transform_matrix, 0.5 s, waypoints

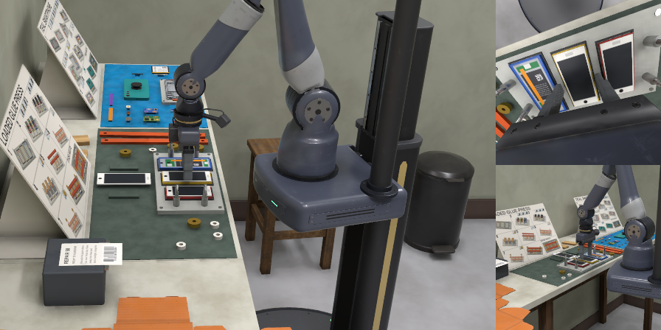R 344 -65 42, -1 0 -100, 25 97 0, 60. Base. Camera 894 1560 900, -36 -82 -44, -93 37 7
matrix: -0.969 0.247 -0.008 0.344 0.247 0.969 0.001 -0.065 0.008 -0.001 -1.000 0.042; gripper: 0.060
base: 0.000 0.000 0.000

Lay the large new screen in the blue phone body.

matrix: -0.971 0.238 -0.007 0.457 0.238 0.971 0.000 -0.102 0.007 -0.001 -1.000 0.045; gripper: 0.071
